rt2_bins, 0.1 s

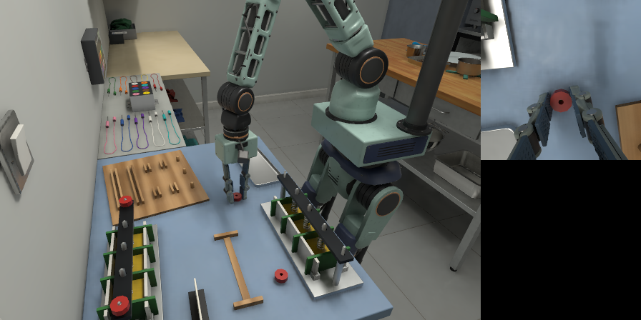R 409 70 24, 0 2 -100, 98 18 0, 27. Base. Camera 615 760 586, -25 -81 -53, -96 30 1

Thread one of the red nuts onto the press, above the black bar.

0 128 128 132 128 128 128 255 128 128 128
